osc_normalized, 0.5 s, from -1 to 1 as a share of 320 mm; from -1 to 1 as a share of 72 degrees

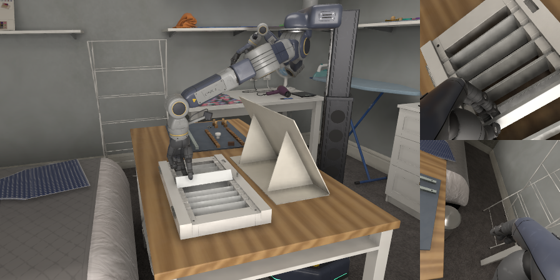R 398 -380 328, 0 0 -100, 100 0 0, 96, tips 15 -12 123, 21 106 124, 4 106 125, -13 107 122, -28 104 102. L 370 634 63, -36 40 -84, -48 70 54, 1, tips 15 -38 124, 24 -55 126, 6 -55 125, -10 -43 56, -22 -42 51. Base. Camera 32 1495 490, 28 -91 -31, -96 -29 -2

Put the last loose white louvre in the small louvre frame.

[0.000, 0.000, 0.000, 0.000, 0.000, 0.000, -1.00, 0.000, 0.000, 0.000, 0.000, 0.000, 0.000, 0.000, 0.000, 0.000, 0.000, 0.000, 0.000, 0.000, 0.000, 0.000, -0.014, 0.017, -0.030, 0.008, -0.009, 0.001, 1.00, 0.000, 0.000, 0.000, 0.000, 0.000, 0.000, 0.000, 0.000, 0.000, 0.000, 0.000, 0.000, 0.000, 0.000, 0.000, 0.000, 0.000, 0.000]
